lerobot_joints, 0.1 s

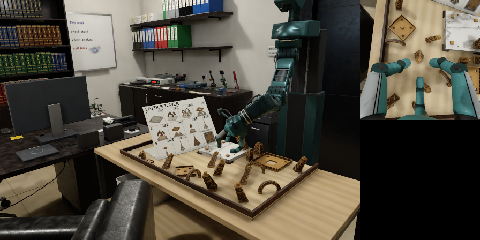R joints -20 56 45 -52 -81 -148, 656 46 176, -9 -52 -85, -92 38 -13, 48, tips 0 -32 152, 28 16 152, -28 16 152. Torso joints 637. Base. Camera 1526 736 594, -64 -72 -26, -74 67 -4
{"j1.pos": -19.8, "j2.pos": 55.6, "j3.pos": 45.4, "j4.pos": -51.9, "j5.pos": -80.7, "j6.pos": -148.2, "grip.pos": 32, "thumb_x.pos": 0.0, "thumb_y.pos": -32.1, "thumb_z.pos": 152.0, "index_x.pos": 28.0, "index_y.pos": 16.2, "index_z.pos": 151.8, "middle_x.pos": -28.0, "middle_y.pos": 16.2, "middle_z.pos": 152.3, "t1.pos": 637.0, "forward.pos": 0.0, "left.pos": 0.0, "turn_left.pos": 0.0}

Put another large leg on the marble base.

{"j1.pos": -19.8, "j2.pos": 55.7, "j3.pos": 46.3, "j4.pos": -51.8, "j5.pos": -81.3, "j6.pos": -148.9, "grip.pos": 32, "thumb_x.pos": 0.0, "thumb_y.pos": -31.7, "thumb_z.pos": 151.9, "index_x.pos": 27.5, "index_y.pos": 16.2, "index_z.pos": 151.7, "middle_x.pos": -28.2, "middle_y.pos": 16.0, "middle_z.pos": 152.3, "t1.pos": 612.7, "forward.pos": -0.3, "left.pos": 0.0, "turn_left.pos": 0.0}
